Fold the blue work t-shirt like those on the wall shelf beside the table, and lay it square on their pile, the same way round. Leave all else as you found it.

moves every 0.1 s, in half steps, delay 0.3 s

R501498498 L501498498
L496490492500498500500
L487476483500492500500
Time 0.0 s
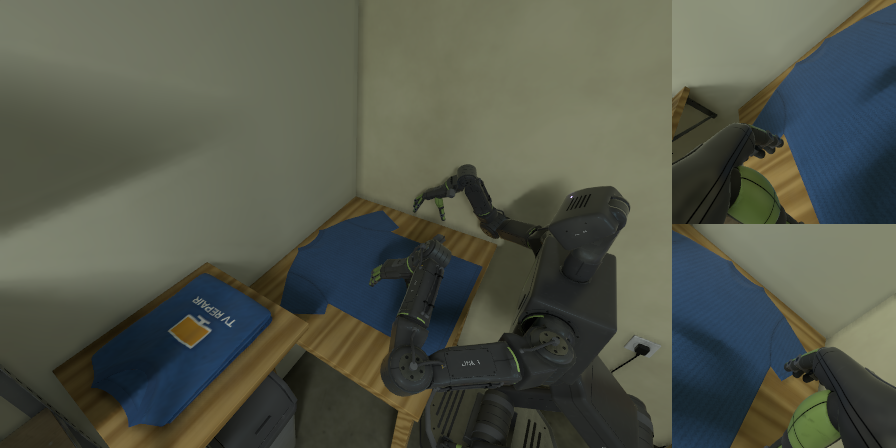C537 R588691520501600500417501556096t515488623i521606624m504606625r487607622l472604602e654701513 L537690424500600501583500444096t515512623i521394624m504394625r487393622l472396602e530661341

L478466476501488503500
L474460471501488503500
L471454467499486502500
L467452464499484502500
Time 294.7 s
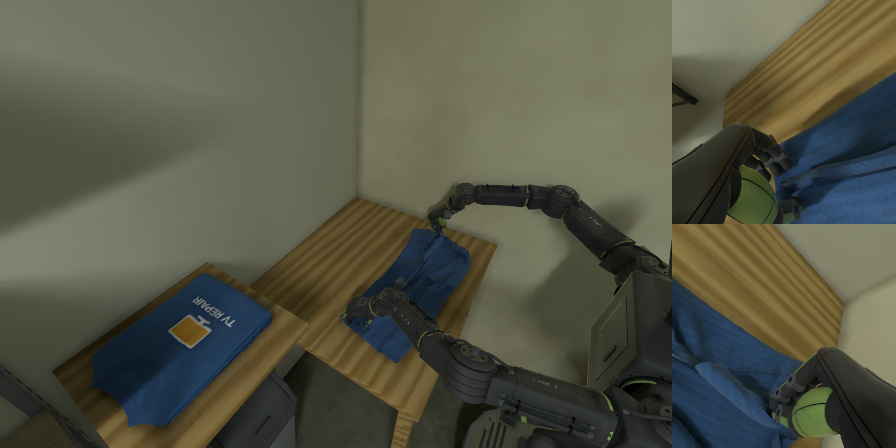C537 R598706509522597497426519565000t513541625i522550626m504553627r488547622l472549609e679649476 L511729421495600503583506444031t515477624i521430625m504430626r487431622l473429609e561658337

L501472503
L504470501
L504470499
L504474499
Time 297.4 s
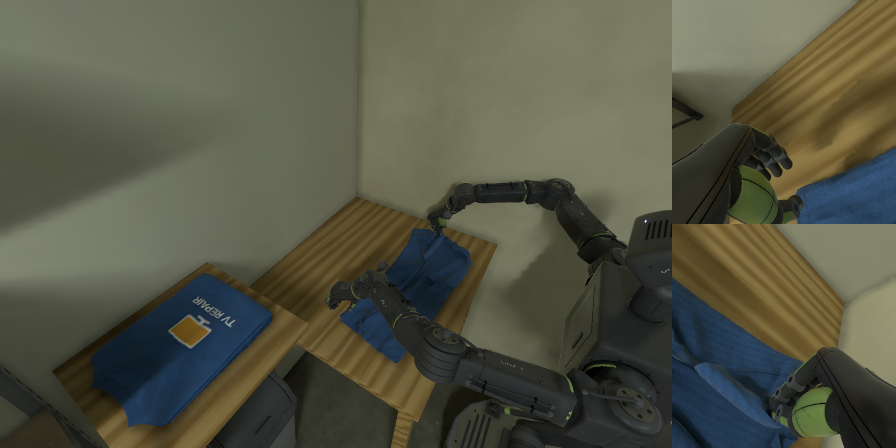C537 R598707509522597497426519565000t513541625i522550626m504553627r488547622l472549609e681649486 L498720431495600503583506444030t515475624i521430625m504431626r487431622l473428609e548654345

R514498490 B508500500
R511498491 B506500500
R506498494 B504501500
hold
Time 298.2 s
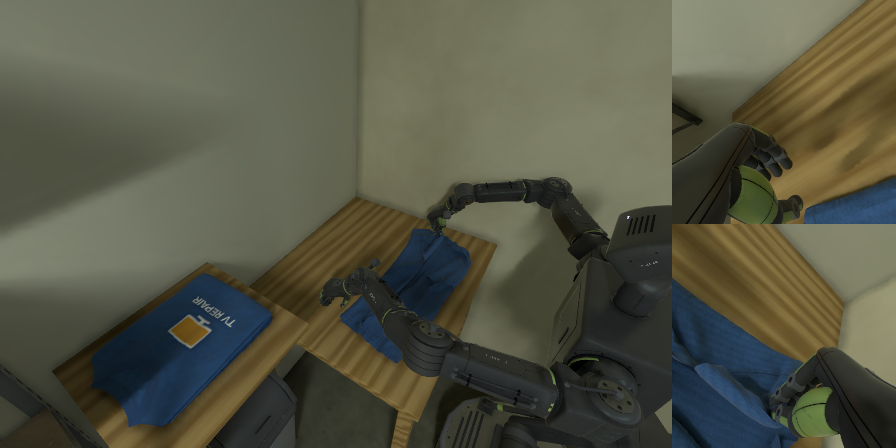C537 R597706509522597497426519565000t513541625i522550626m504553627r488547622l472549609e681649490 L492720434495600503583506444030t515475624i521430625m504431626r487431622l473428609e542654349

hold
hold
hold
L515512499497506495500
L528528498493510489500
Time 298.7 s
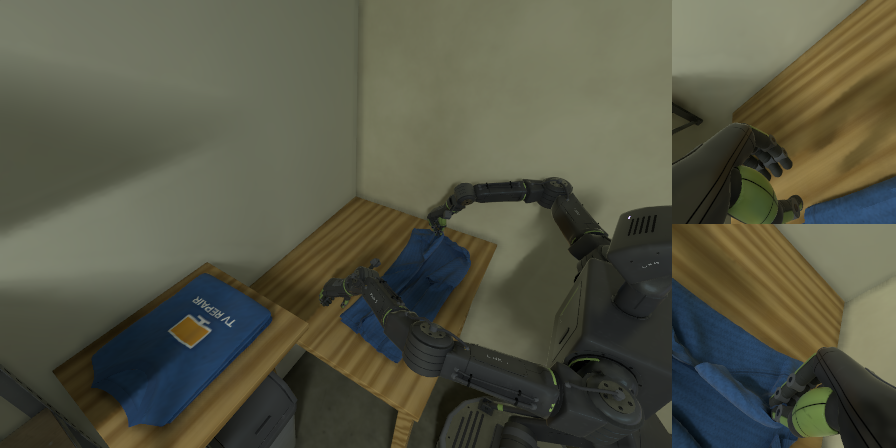C537 R598706509522597497426519565000t513541625i522550626m504553627r488547622l472549609e681649490 L493720434495600503583506444030t515475624i521430625m504431626r487431622l473428609e542654349

L532534500492512487500
L529528501493510489500
L523524499496508492500
L516518497497506495500
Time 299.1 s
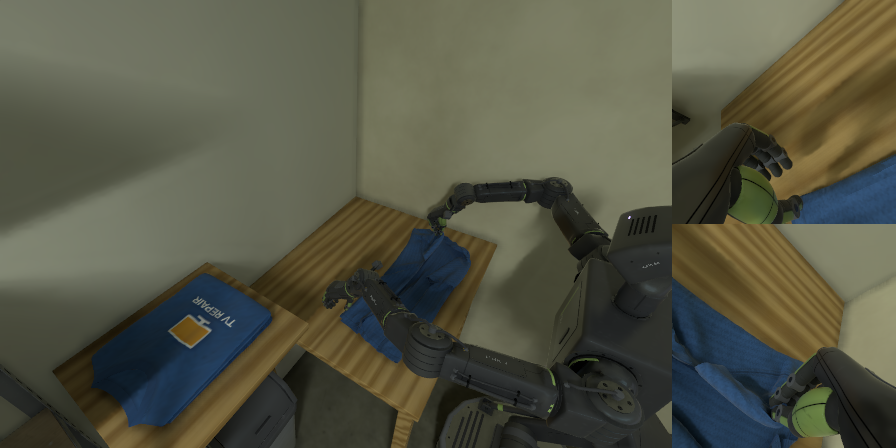C537 R598706509522597497426519565000t513541625i522550626m504553627r488547622l472549609e681649490 L496724434500600500580499440030t515475624i521430625m504431626r487431622l473428609e542656349

L508514496
L503510497
L501506498
L499504497
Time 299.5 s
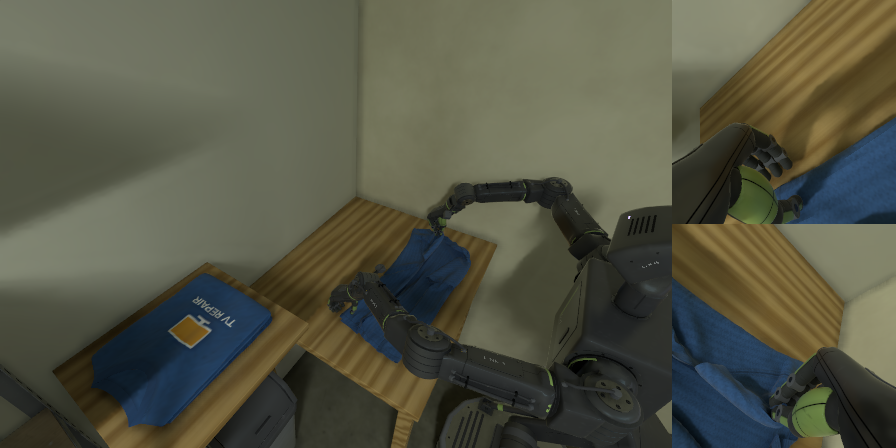C537 R598706509522597497426519565000t513541625i522550626m504553627r488547622l472549609e681649490 L501730434506600496576493436030t515475624i521430625m504431626r487431622l473428609e543660350

hold
hold
L504498495501500498500t500495500i500504500m500505500r500505500l500505500
L504500493499500497500
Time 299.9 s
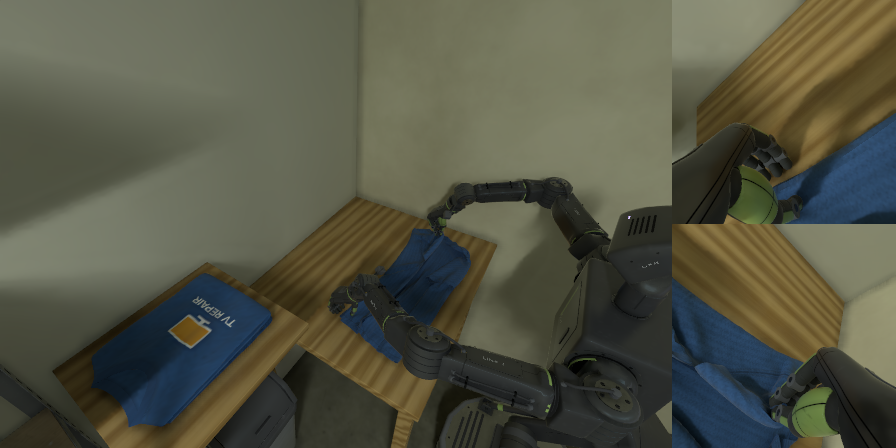C537 R598706509522597497426519565000t513541625i522550626m504553627r488547622l472549609e681649490 L501732434506600496576493436030t515476624i521430625m504431625r487431622l473428609e543661351

L504500493499500497500i500505500m500506500r500505500l500505500
L506500496499500497500t500496500i500505500m500506500r500505500l500505500
L506500494499500497500t500496500i500505500m500506500r500505500l500505500
L506500494499500497500t500496500i500505500m500506500r500505500l500505500
L504500493499500497500t500496500i500505500m500506500r500505500l500505500
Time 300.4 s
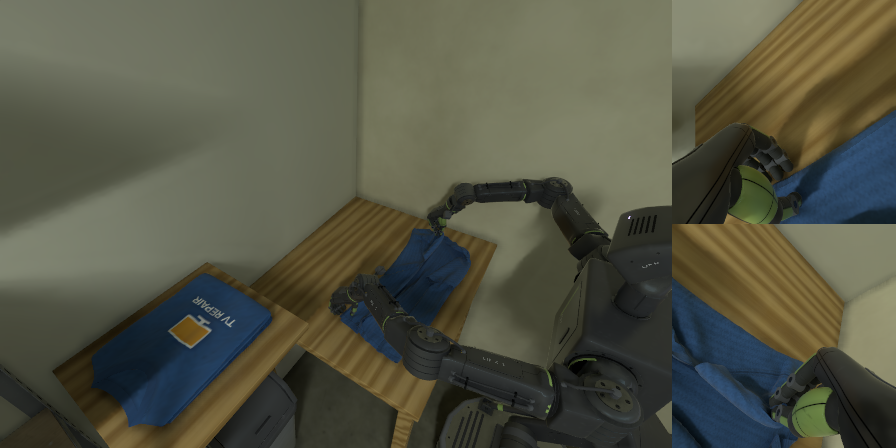C537 R598706509522597497426519565000t513541625i522550626m504553627r488547622l472549609e681649490 L501732434507600495576492436022t515472624i521434625m504436626r487435622l473433609e543661350

L504500493499500497500t500496500i500505500m500506500r500505500l500505500
L504500493497500497500t500495500i500505500m500506500r500505500l500505500
L506500494t500495500i500506500m500506499r500505500l500505500
L506500494499500497500t500495500i500506500m500507499r500505500l500505500
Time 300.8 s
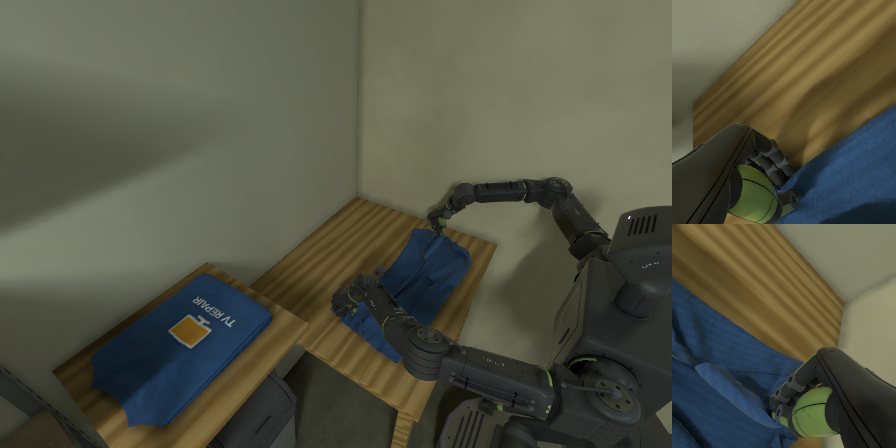C537 R598706509522597497426519565000t513541625i522550626m504553627r488547622l472549609e681649490 L502732433509599494576490436011t515467624i521440625m504443626r487441622l472439609e543661350

L504500493499500497500t500495500i500506500r500505500l500505500
Lt500494500i500507499m501505499r500506500l500506500
Lt500492499i500507498
Lt501485495i499509497m501507497
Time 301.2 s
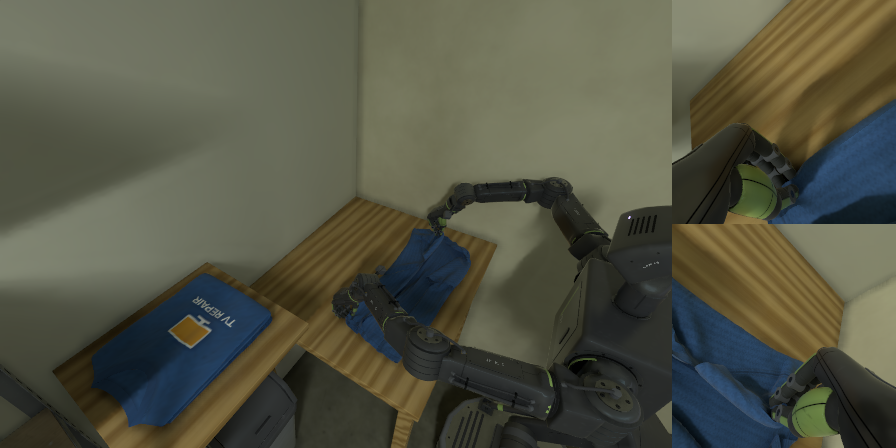C537 R598706509522597497426519565000t513541625i522550626m504553627r488547622l472549609e681649490 L503732432511599493576487436001t515463625i521446626m503449626r487447622l472445609e543661350

Lt502474489i498514494m501510495
Lt503465483i497519491m501512493
hold
Li496519492m501511494
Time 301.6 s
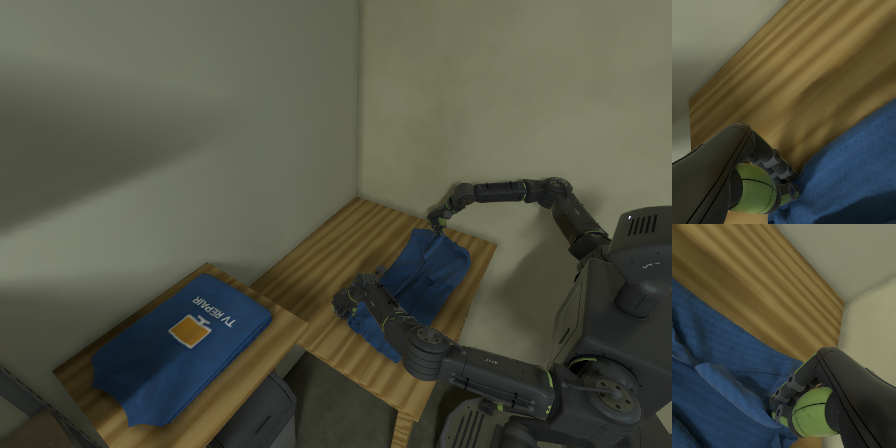C537 R598706509522597497426519565000t513541625i522550626m504553627r488547622l472549609e681649490 L504732432511599492576486436000t516463626i522449626m504450627r487453622l472451609e543661350

hold
R499496497 L501500498
R493488502502500501500 L501498498
R485478508501500503500 L501496498
R478474510503500503500 L498494499502500501500
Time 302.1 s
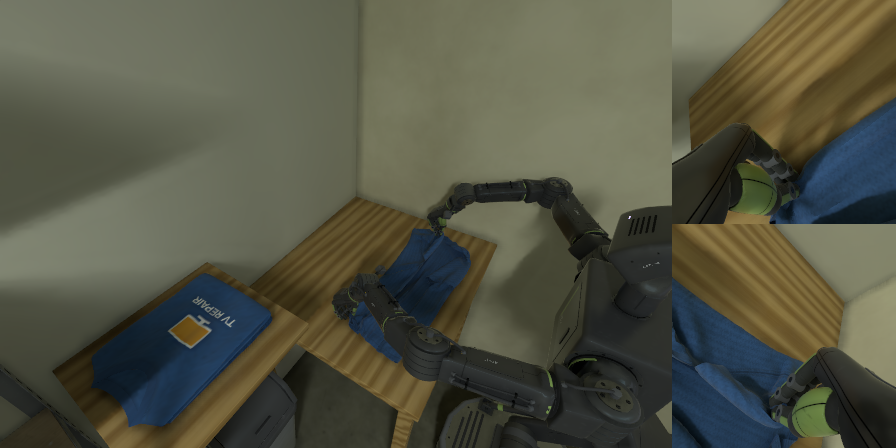C537 R598706509522597497426519565000t513541625i522550626m504553627r488547622l472549609e681649490 L504732432511599492576486436000t517462626i523449626m507451626r487453622l472451609e543661350

R475474511503498503500 L496492499
R475472513503498503500 L494490498501500503500
R474472515503500505500 L494490498
R472474514503500505500 L495490496501500503500
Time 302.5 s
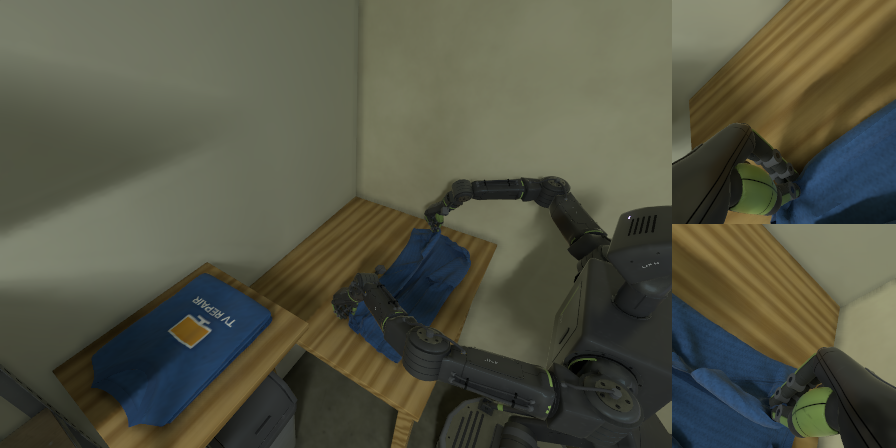C537 R594703511521598498426517565000t513541625i522550626m504553627r488547622l472549609e679648490 L503731432511599493576486436000t517462626i523449626m507451627r487453622l472451609e543661350

R470476515503500505500 L493490496503500503500
R468480515505498504500 L492492498
R467482517505498504500 L492496498
R467486519503500505500 L492498498501500503500
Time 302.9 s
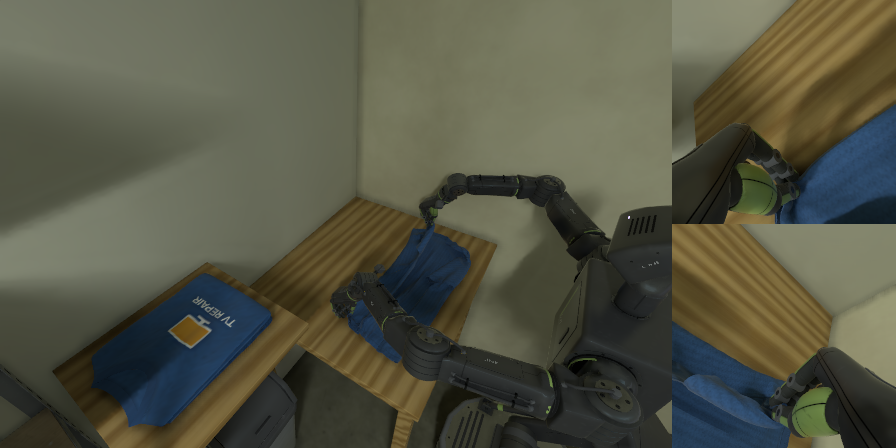C537 R588698515518598500425514564000t513541625i522550626m504553627r488547622l472549609e674647489 L502729432510599493576488436000t517462626i523449626m507451627r487453622l472451609e542660350

R467488519503500505500 L490498497
R467488519503500505500e465494493 L490498497501498503500
R467488519503498505500 L490498499
R467488519503498505500 L489498496
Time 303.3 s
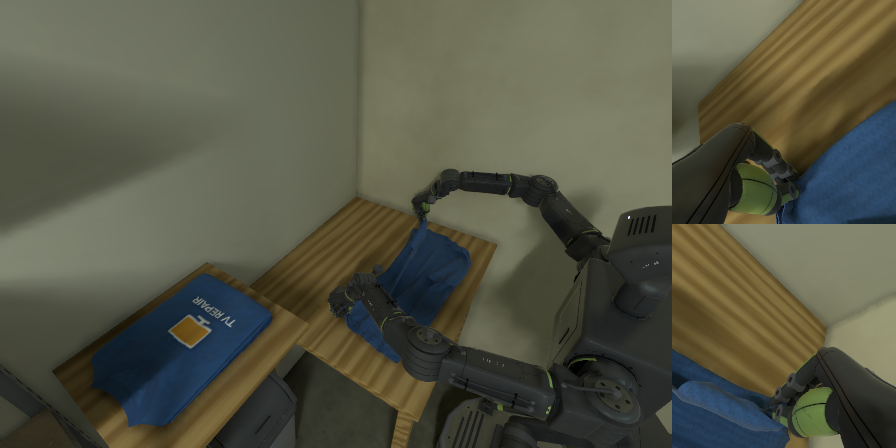C537 R580695520515599502424510564000t513541625i522550626m504553627r488547622l472549609e668646488 L500729432508600494576490436000t517462626i523449626m507451627r487453622l472451609e542660349

R467492517503500505500 L489498496502500501500
R469492517503500505500 L490498497
R472494516503500505500 L491498495501498503500
R474494515503500505500 L491498495
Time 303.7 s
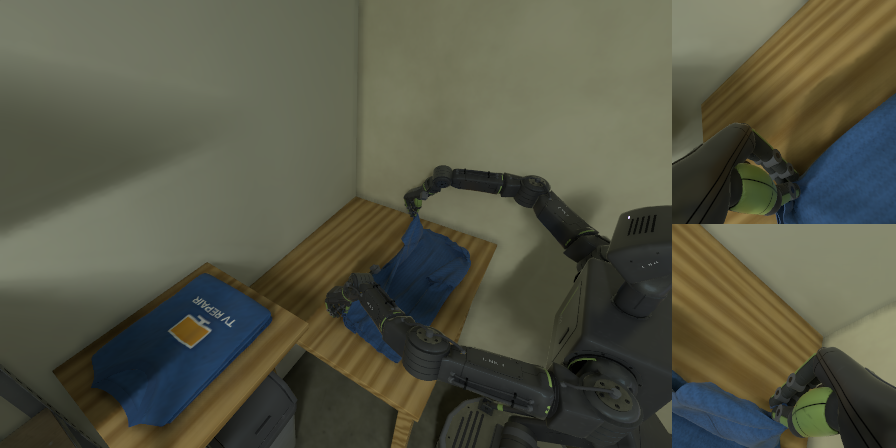C537 R572693525512599503423507564000t513541625i522550626m504553627r488547622l472549609e660646487 L497729432507600495577491436000t517462626i523449626m507451627r487453622l472451609e543661350

R477494513 L491496495
R486496506501500503500 L497498497502500501500
L501498498
R503496497502500501500
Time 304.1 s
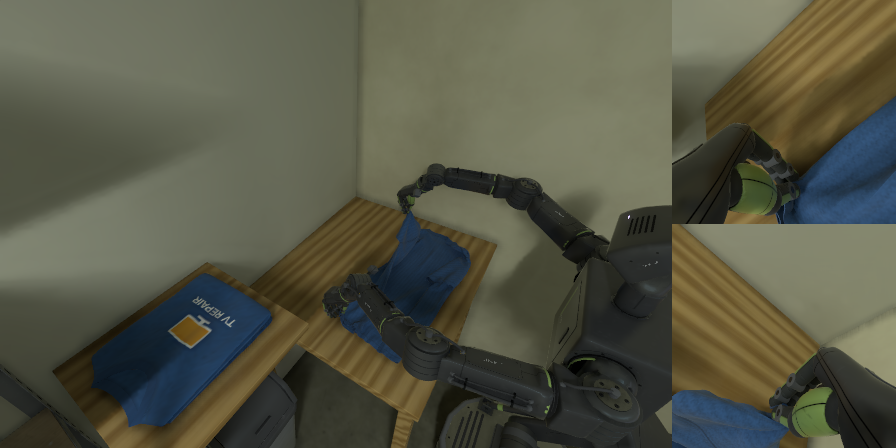C537 R566692529508600505423503564000t513541625i522550626m504553627r488547622l472549609e653647485 L494729432506600496577492437000t517462626i523449626m507451627r487453622l472451609e543661351

R503496497
hold
R501498498
hold
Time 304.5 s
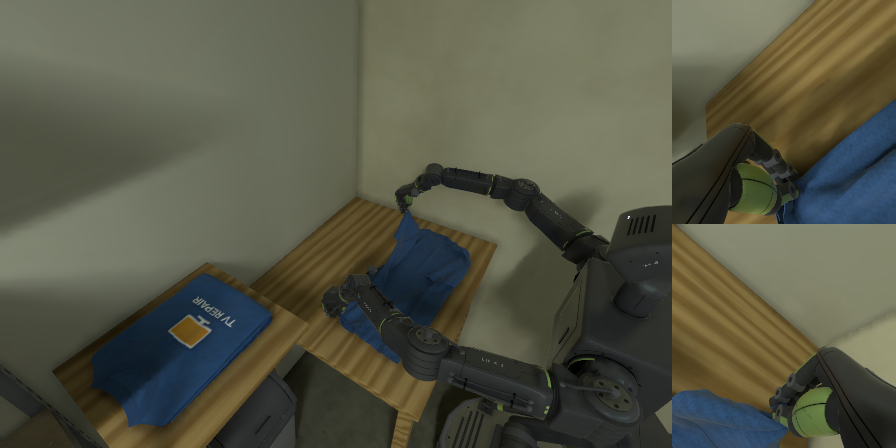C537 R565692530508600505423503563000t513541625i522550626m504553627r488547622l472549609e651647485 L494729432506600496577493437000t517462626i523449626m507451627r487453622l472451609e543662350

hold
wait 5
R512498489499500497500
R523498480499500496500 L499498497
R531500476499502496500
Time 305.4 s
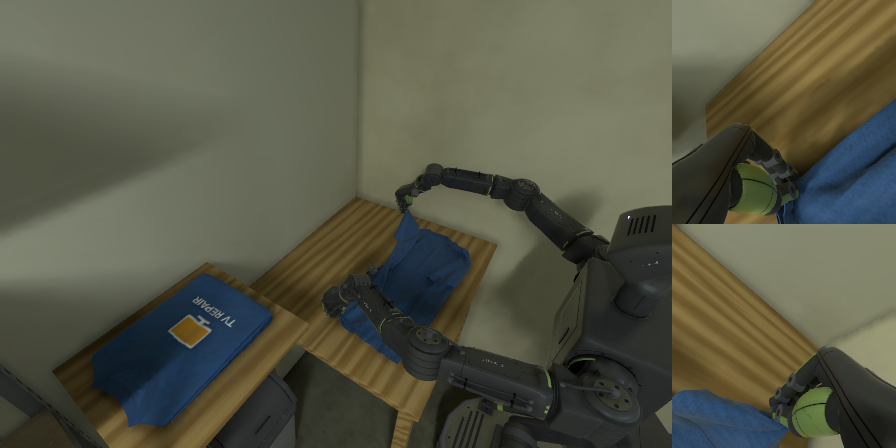C537 R565692530508600505423503563000t513541625i522550626m504553627r488547622l472549609e651647485 L494729432506600496577493437000t517462626i523449626m507451627r487453622l472451609e543662351

R533502477499502496500e527492507 L499498497
R533504475498500493500 Le503496511
R534506473499502491500 L499498497
R536510472499502491500 L496496499
